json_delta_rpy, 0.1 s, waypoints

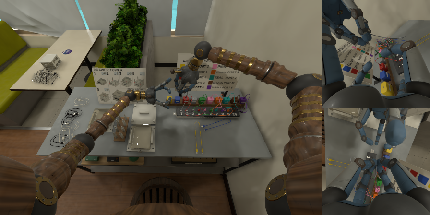R 695 -122 278, 1 27 -96, 85 -51 -13, 1, tips 0 -9 178, 11 3 179, -3 11 179, -14 -3 180. L 696 -69 217, -1 -100 1, -100 1 0, 40, tips 0 30 163, 147 0 157, 0 -30 163, -146 0 157. Base. Head 0 54. Camera 111 2 886, 58 0 -81, 0 -100 0

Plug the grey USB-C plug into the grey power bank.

{"right": {"position": {"x": 6.2, "y": -34.3, "z": -8.2}, "rotation": {"roll": 0.6, "pitch": -0.5, "yaw": -0.7}, "thumb": {"thumb_x": 0.0, "thumb_y": 9.1, "thumb_z": -5.2}, "index": {"index_x": -15.8, "index_y": -2.4, "index_z": -8.8}, "middle": {"middle_x": 2.7, "middle_y": -15.4, "middle_z": -9.1}, "ring": {"ring_x": 18.7, "ring_y": 2.6, "ring_z": -10.7}}, "left": {"position": {"x": 3.4, "y": -24.1, "z": -4.1}, "rotation": {"roll": 0.3, "pitch": 0.4, "yaw": 0.1}, "grip": 0.21, "thumb": {"thumb_x": 0.0, "thumb_y": 0.5, "thumb_z": 0.0}, "index": {"index_x": 0.0, "index_y": 0.0, "index_z": 0.2}, "middle": {"middle_x": 0.0, "middle_y": -0.4, "middle_z": -0.2}, "ring": {"ring_x": 0.1, "ring_y": 0.0, "ring_z": 0.1}}, "base": {"forward": -0.2, "left": -0.5, "turn_left": 0.0}, "head": {"pan": 0.1, "tilt": 0.8}}
